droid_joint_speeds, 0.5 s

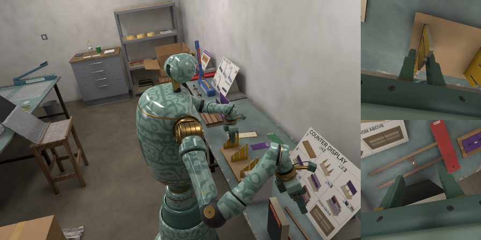R joints 1 59 29 122 105 -140 71, 381 -526 203, 30 -26 -92, -21 -96 21, 60. L joints 47 34 -59 120 106 -136 121, 371 139 53, -1 0 -100, 1 -100 0, 19. Torso joints 339. Base. Camera -50 -1082 933, 9 87 -48, 98 -17 -13

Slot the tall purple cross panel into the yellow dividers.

[0.00, 0.00, 0.00, 0.01, 0.00, 0.00, 0.01, 0.45, 0.42, 0.28, 0.03, 0.28, 0.51, -0.18, 0.03, 0.80, 0.000, 0.000, 0.000, 0.000]
